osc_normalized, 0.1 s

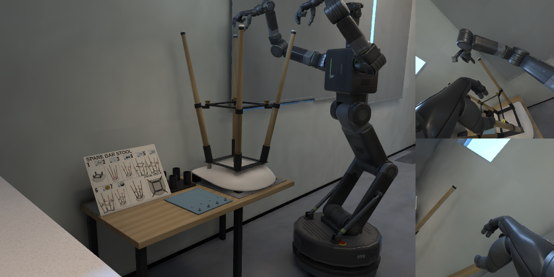R 530 -396 1483, 38 -18 -90, 89 -19 42, 49, tips 14 15 124, 24 79 126, 6 79 126, -10 40 66, -22 39 60. L 224 -130 1490, 16 -11 -98, -64 75 -19, 50, tips 15 -15 125, 24 -80 126, 6 -79 125, -10 -40 66, -22 -39 59. Base. Camera 1219 1861 1266, -20 -96 -21, -98 21 0

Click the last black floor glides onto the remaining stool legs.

done
